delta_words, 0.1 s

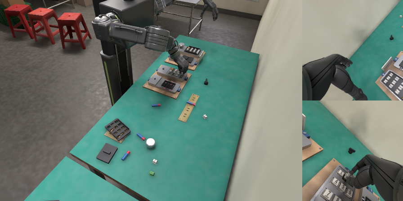R 199 708 935, 2 100 -2, 88 -3 -48, 1, tips 13 30 104, 13 49 105, 6 38 53, -9 35 47, -18 35 43. L 384 499 1268, 0 100 0, -79 0 62, 81, tips 13 10 103, 18 -89 104, 3 -90 105, -11 -90 102, -24 -88 86. Base. Camera 763, 0 72 70, 100 0 0

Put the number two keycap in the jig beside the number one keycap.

R down 3 cw 1 close 1t501511496i502490496m500500500r500500500l501499501 L right 0 B500500500
